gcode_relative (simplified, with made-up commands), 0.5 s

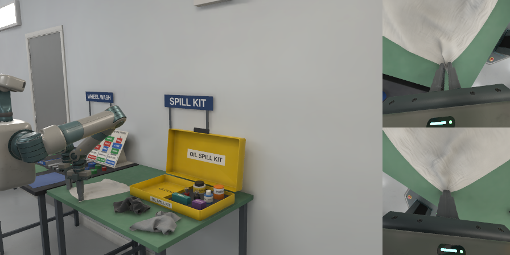R 405 17 14, 0 0 -100, 49 -87 0, 0. L 457 251 14, 0 0 -100, -88 -48 0, 10. Base. Camera -453 -1617 697, 73 66 -16, 67 -74 -1

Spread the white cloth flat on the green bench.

T1 G91 G1 X-0.7 Y0.2 Z-0.9 A-0.3 B0.1 C0.0 S0.0
T2 G91 G1 X0.7 Y-0.2 Z0.1 A-0.1 B-0.1 C-0.1 S0.6
